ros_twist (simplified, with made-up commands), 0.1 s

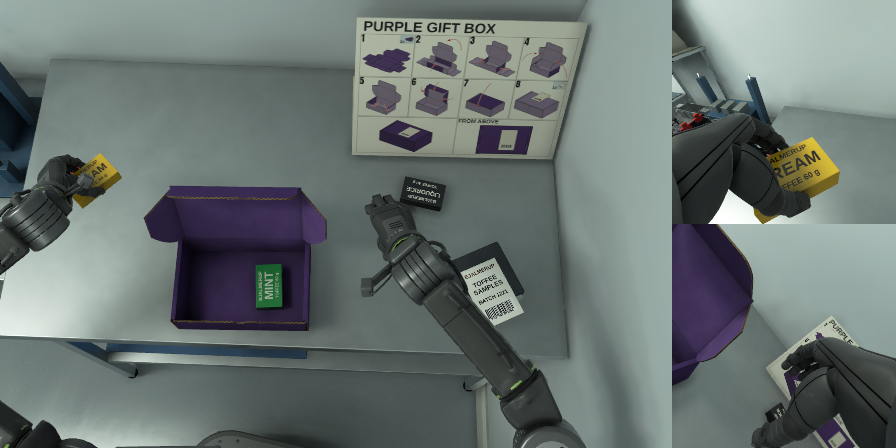R 558 -153 1071, 15 8 -99, 85 50 17, 70, tips 13 -2 104, 18 80 105, 4 81 105, -10 81 102, -23 81 89. L 541 353 1079, 38 -29 -88, -58 -82 2, 45, tips 13 -9 104, 18 -66 105, 3 -66 105, -10 -66 102, -22 -65 92. Base. Camera 166 -161 2160, 34 7 -94, 22 -98 1

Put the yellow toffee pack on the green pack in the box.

right_twist: {linear: {x: 0.000, y: 0.000, z: 0.000}, angular: {x: 0.00, y: 0.00, z: 0.00}}
right_gripper: {position: 0.070}
right_thumb: {thumb_x: 0.000, thumb_y: 0.000, thumb_z: 0.000}
right_index: {index_x: 0.000, index_y: 0.000, index_z: 0.000}
right_middle: {middle_x: 0.000, middle_y: 0.000, middle_z: 0.000}
right_ring: {ring_x: 0.000, ring_y: 0.000, ring_z: 0.000}
right_little: {little_x: 0.000, little_y: 0.000, little_z: 0.000}
left_twist: {linear: {x: -0.160, y: -0.074, z: 0.051}, angular: {x: -0.14, y: 0.31, z: -0.60}}
left_gripper: {position: 0.030}
left_thumb: {thumb_x: 0.000, thumb_y: 0.000, thumb_z: 0.000}
left_index: {index_x: 0.000, index_y: 0.000, index_z: 0.000}
left_middle: {middle_x: 0.000, middle_y: 0.000, middle_z: 0.000}
left_ring: {ring_x: 0.000, ring_y: 0.000, ring_z: 0.000}
left_little: {little_x: 0.000, little_y: 0.000, little_z: 0.000}
cmd_vel: {linear: {x: 0.000, y: 0.000}, angular: {z: 0.00}}
